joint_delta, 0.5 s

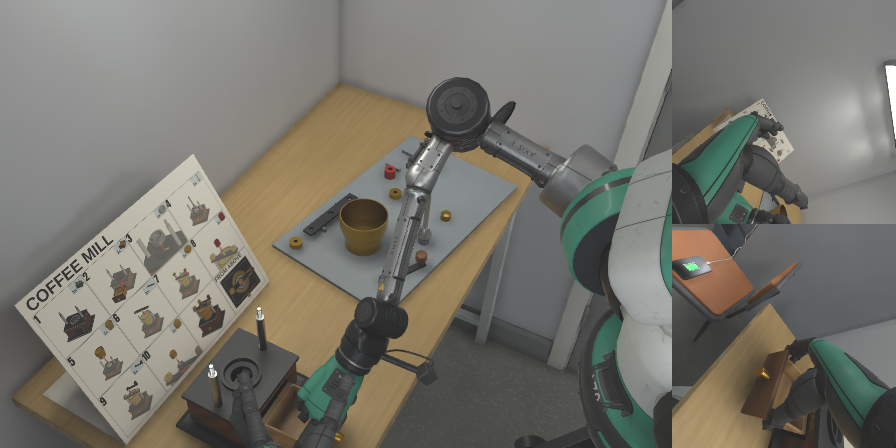R joints -63 139 43 117 38 -26 43, 480 -94 61, 28 -16 -95, 48 88 -1, 88, tips 13 -9 124, 25 97 125, 5 92 126, -10 43 56, -22 42 51. L joints 27 23 -5 121 79 -51 71, 499 56 396, -4 -98 17, -99 6 12, 96, tips 15 12 123, 21 -106 124, 4 -106 125, -13 -107 122, -28 -104 102. Torso joints 251. Base. Camera 447 534 1096, 1 -73 -69, -100 -1 0

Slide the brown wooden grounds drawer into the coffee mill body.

R495494506513483489506458t502529504i499483502m501491500r500500500l500500500
